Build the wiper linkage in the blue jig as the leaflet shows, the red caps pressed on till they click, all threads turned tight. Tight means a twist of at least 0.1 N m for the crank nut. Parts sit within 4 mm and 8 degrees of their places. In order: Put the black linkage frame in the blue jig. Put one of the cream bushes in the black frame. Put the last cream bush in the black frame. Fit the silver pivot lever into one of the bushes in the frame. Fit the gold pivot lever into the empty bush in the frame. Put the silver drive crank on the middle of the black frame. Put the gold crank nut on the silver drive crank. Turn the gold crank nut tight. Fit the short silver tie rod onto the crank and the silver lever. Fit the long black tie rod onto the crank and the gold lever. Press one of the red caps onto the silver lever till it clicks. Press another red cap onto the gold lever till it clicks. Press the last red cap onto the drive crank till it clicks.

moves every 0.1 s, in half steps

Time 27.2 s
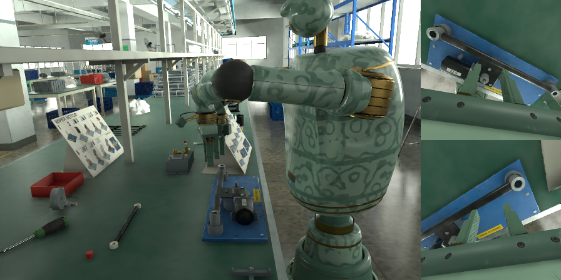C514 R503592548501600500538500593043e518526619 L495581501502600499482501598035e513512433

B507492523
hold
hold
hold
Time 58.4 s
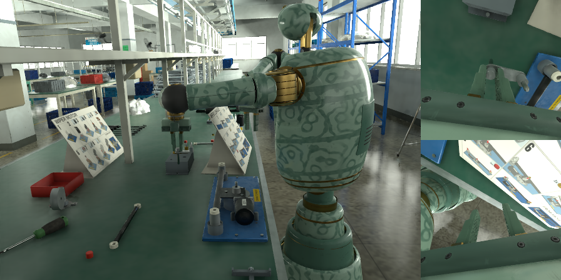C514 R542582615499600500436500577041e584505672 L463589572499600501600501491017e473529501

hold
hold
hold
B500500501
B499501508
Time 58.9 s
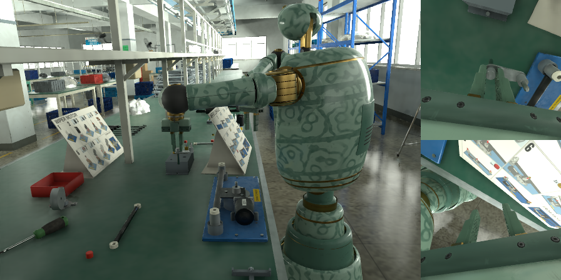C514 R542582615499600500436500577041e583505672 L463590572499600501600501491017e473529500

B498503520
B496505535
B495507549
B494508560
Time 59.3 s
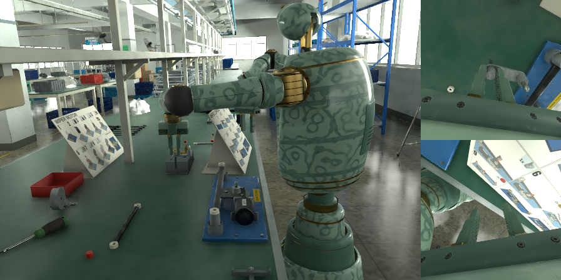C514 R536583607499600499429500570041e572505667 L461590557499600500600501500017e478529486

B493509568
B492510573
B491511574
B492510572
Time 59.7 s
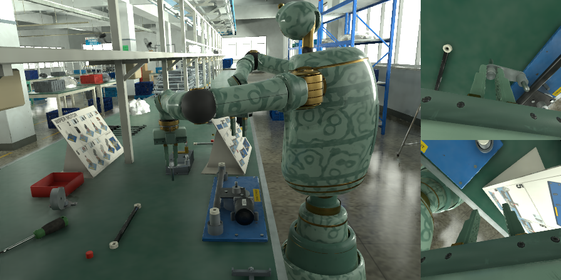C514 R525583587499600499416500554041e548505653 L463590522499600500598501521017e494529456

B493509567
B494508560
B495507548
B496505536
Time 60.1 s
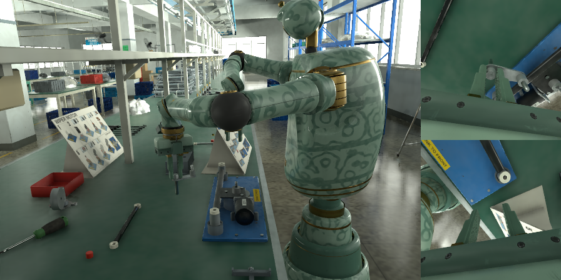C514 R519582568499600500408500538041e529505638 L469590493499600500592501538017e512529435

B497503521
hold
hold
L500498502
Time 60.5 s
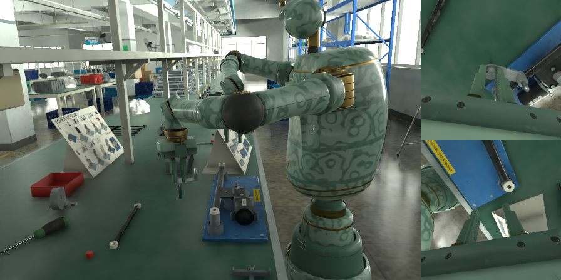C514 R519582565499600499406500535041e526505634 L472589488499600500591501542017e516529430

hold
hold
hold
hold
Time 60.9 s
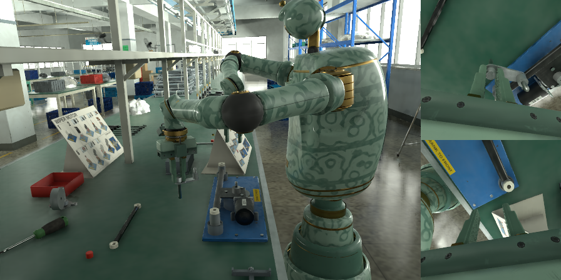C514 R519582565499600499406500535041e526505634 L472589488499600500591501542017e516529431

L535492469500520500500
L571484439500538500500
L588482425500546498500
L588484427500546498500
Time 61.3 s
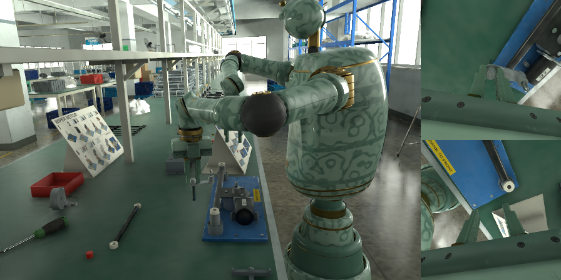C514 R519582564499600499406500535041e526505634 L486587476498600500599502517017e526528419

L586490426500548498500
L581494432500544498500
L553496455500528498500
L520498484498512498500
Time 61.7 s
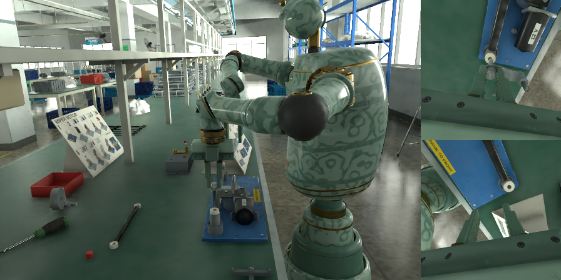C514 R519582564499600499406500535041e526505634 L499586464498600501600502491017e542528406

hold
L500498502
L502498500
L500506498502500500500
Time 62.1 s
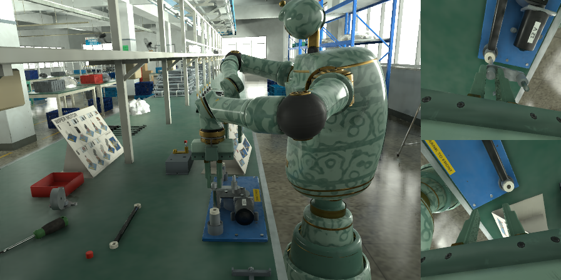C514 R519582565499600499406500535041e526505634 L499586465499600500600501491017e542528406

L496512500504500500500
L496514500
L498512500
L502510500
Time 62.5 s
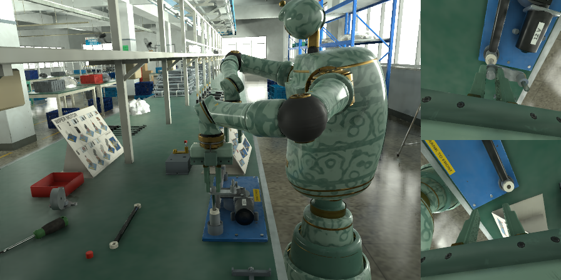C514 R519582565499600499406500535041e526505634 L498589465499600502600501491017e543529406

L502510500
L500508500
hold
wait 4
L500498502
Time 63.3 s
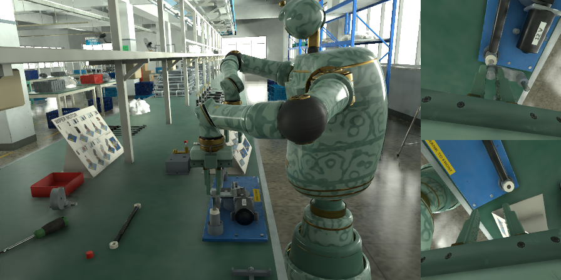C514 R519582565499600499406500535041e526505634 L498591464499600502600501491017e542529406

hold
hold
L500498502
L500504502
L500518502
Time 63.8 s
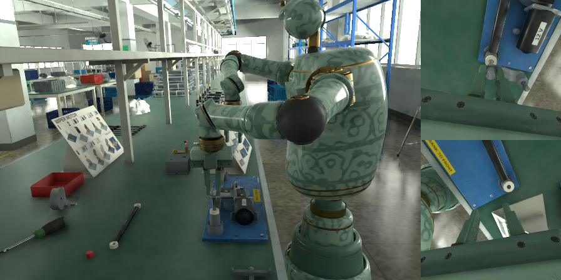C514 R519582565499600499406500535041e526505634 L498591465499600501600501491017e542530407

L500528502
L500532502
L500530502
L502530502
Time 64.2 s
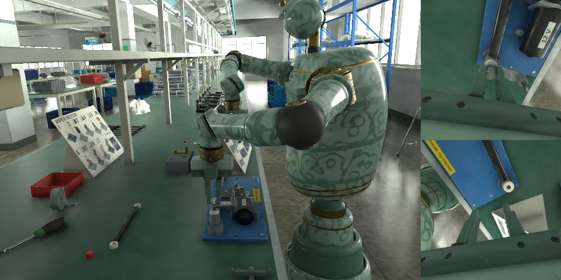C514 R519582564499600499406500535041e526505634 L498598465499600501600501491017e542532407

L502524502
L500518502
L500508502
hold
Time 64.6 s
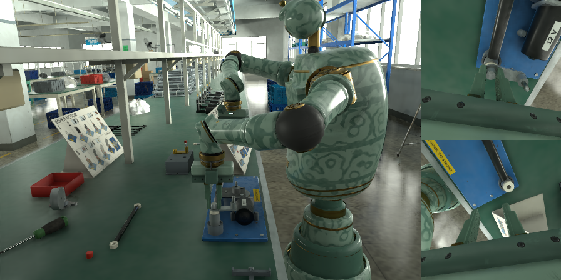C514 R519582565499600499406500535041e526505634 L498601465499600501600501491017e542534407

hold
L502504502502500500516
hold
hold
hold
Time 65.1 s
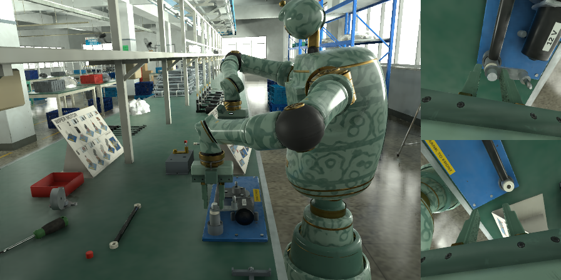C514 R519583565499600499406500535041e526505634 L498601465499600502600501491033e542534407

R494496501500506500495 L502498500
R459486512500536500500 L504466496
R421474524500568500500 L511428491
R404468532500584500500 L529402475
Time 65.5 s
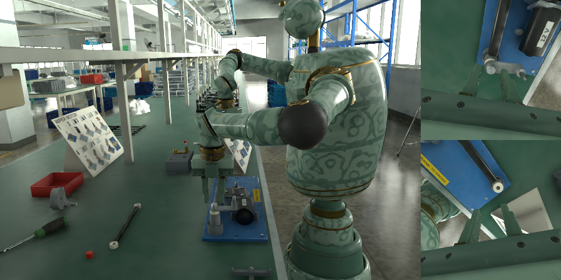C514 R510580567499600500418500557036e528503635 L499594464499600502600501491033e544531406

R404470536500586498500 L542400464
R409476541500584498500 L533436471
R413484545500586500500
R418494554500586500500 L502498498
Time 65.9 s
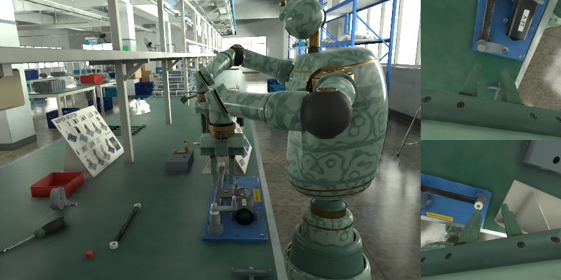C514 R490575576500600500468500595036e529499635 L505581459498600502600502491033e552526402

R425504563500586500500
R434512572500586500500
R442520578502584500500e499518510
R447528585500584500500e500530518
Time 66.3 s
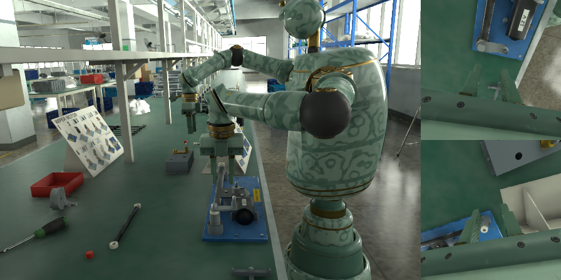C514 R476577590500600500530500595036e529500636 L505581459499600502600501491033e551526402

R449534589500586500500e502544524 Le500502500
R452536592500586500500e496546518
R452538592500586500500e495546512
R452538592500586500500e492542503
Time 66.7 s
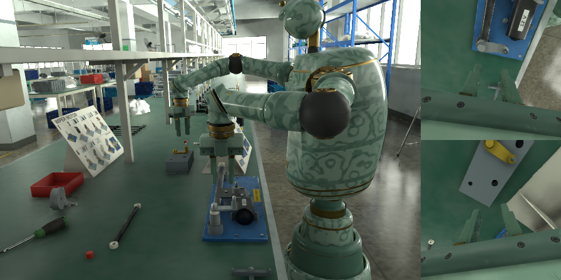C514 R465585610500600499581500558036e529509639 L505581459499600502600501491033e551526402

R452538592500584500500e488546497
R450538591500584498500e480552482
R455534586502580500500e476550475
R472522553502550500500e486536480
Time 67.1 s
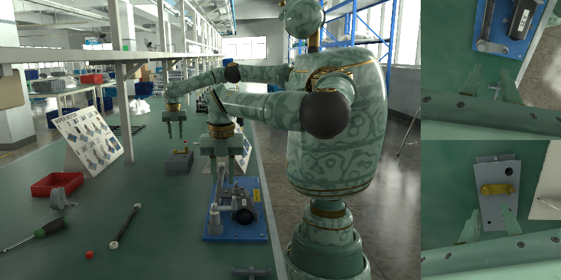C514 R455593629501600499600499500036e525519636 L505581459499600502600501491033e551526402

R490508519502518502500
hold
hold
R500500498500498500500
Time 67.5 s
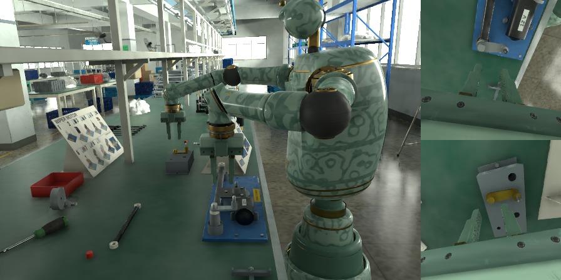C514 R453594631500600500600500491036e524521635 L505581459499600502600501491033e551526402

hold
R502514500
R502540500
R502556500
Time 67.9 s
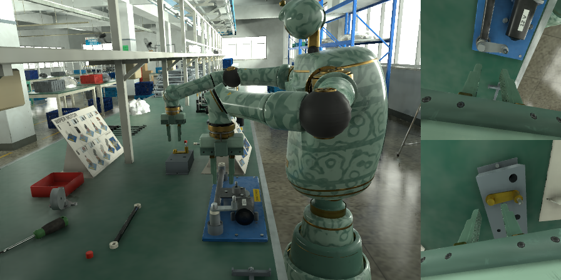C514 R454597631500600500600500492036e524524635 L505581459499600502600501491033e551526402

R500556500
R500546500
R502534500502500500500
R502522500
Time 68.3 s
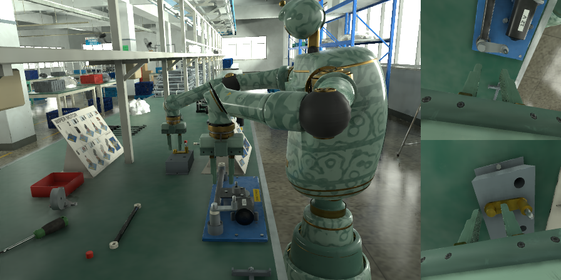C514 R454608631500600500600500492036e523530632 L505581459499600502600501491033e551526402

hold
hold
hold
R500498500500500500464
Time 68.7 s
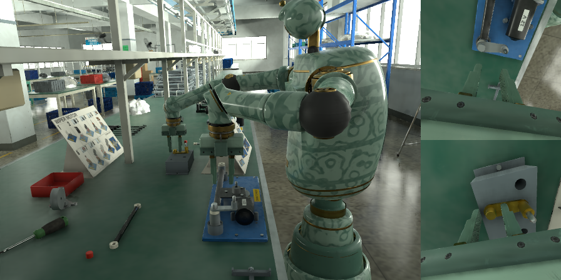C514 R454609631500600501600500492036e523531632 L505581459499600502600501491033e551526402

hold
hold
hold
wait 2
R502470500
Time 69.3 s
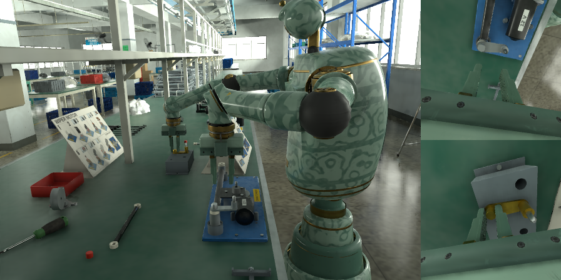C514 R454609631500600501600500492017e523531632 L505581459499600502600501491033e551526402

R500438500
R500422498
R502426496498496500500
R503436490498478500500e507458509
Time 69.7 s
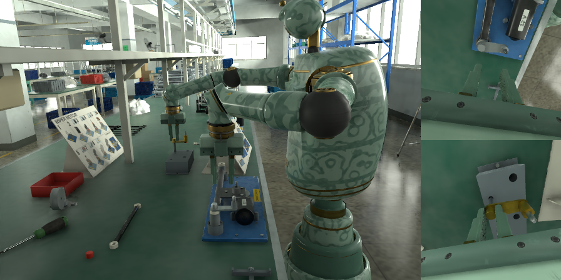C514 R453593631500600500600500495017e524523635 L505581459499600502600501491033e551526402

R506450483500458500500
R507472475502436500500 L500498500
R507488469500422502500
R509500467500414502500
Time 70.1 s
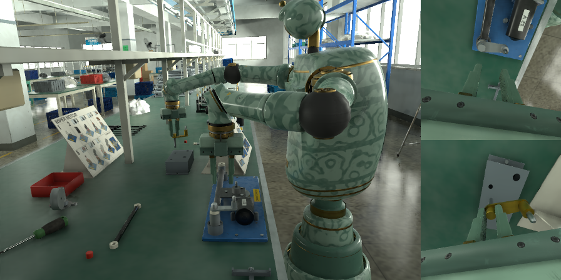C514 R455589625500600500590500543017e525519637 L504581459499600502600501491033e551526402

R509500467500412502500
R510500465500412500500
R510500465500414500500
R508500465500414502500e498504498
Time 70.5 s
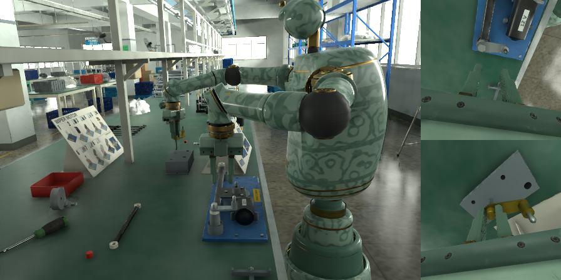C514 R456589618500600500546500589017e526521637 L504581459499600502600501491033e551526402

R507500467500412502500e500502498
R510498465500412502500
R510500465500412502500
R510500465500412502500
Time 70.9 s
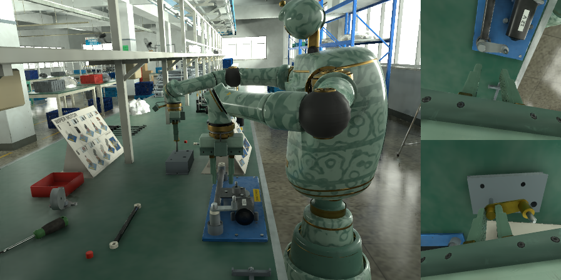C514 R458589610500600499482501598017e526522637 L504581459499600502600501491033e551526402

R507500467500412502500
R508500465500412502500
R510500465500412502500
R510500465502412502500
